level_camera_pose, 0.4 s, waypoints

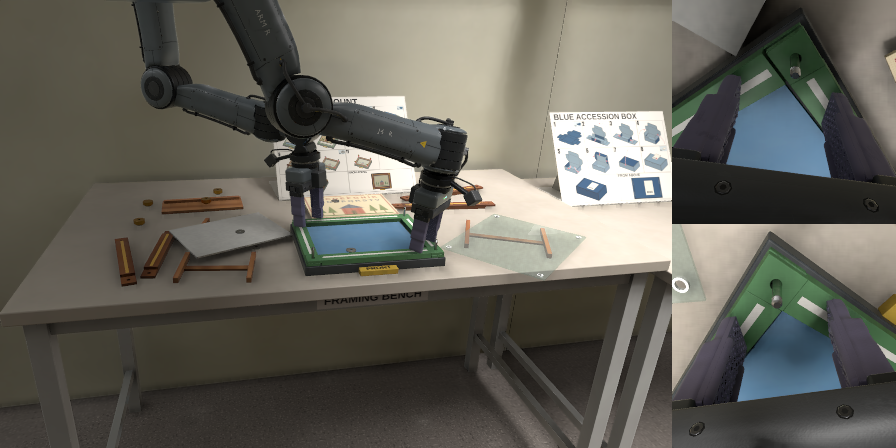R 199 439 1025, -10 99 6, -54 0 -84, 61. L -53 434 1137, 6 100 -4, 54 0 84, 61. Base. Camera 485, 1 37 93, 100 -3 0
R550610506490599506446500416061 L487609534506600496554500584061 B500500500

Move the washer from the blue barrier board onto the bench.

R550587506490599506446499416061 L487586534
